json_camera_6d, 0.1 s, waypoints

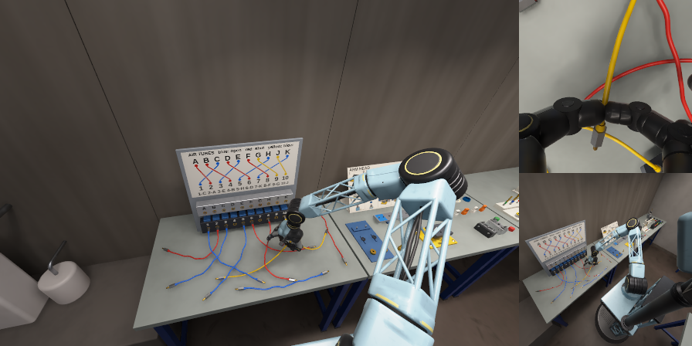R 142 367 1045, -6 75 66, -78 -45 43, 0, tips 0 -12 157, 30 95 176, 0 6 159, -30 95 176. Base. Head -9 36. Camera 1003, 0 -81 -58
{"arm": {"position": [0.142, 0.367, 1.045], "rotation": [-0.623, 0.489, -0.611, -0.780, -0.451, 0.435], "gripper": 0.000, "thumb": [0.000, -0.012, 0.157], "index": [0.030, 0.095, 0.176], "middle": [0.000, 0.006, 0.159], "ring": [-0.030, 0.095, 0.176]}, "base": [0.000, 0.000, 0.000], "head": [-0.151, 0.621]}

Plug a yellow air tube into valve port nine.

{"arm": {"position": [0.140, 0.358, 1.054], "rotation": [-0.499, 0.545, -0.674, -0.861, -0.400, 0.314], "gripper": 0.000, "thumb": [0.000, 0.004, 0.147], "index": [0.030, 0.095, 0.176], "middle": [0.000, -0.018, 0.142], "ring": [-0.030, 0.094, 0.176]}, "base": [0.000, 0.000, -0.001], "head": [-0.154, 0.622]}
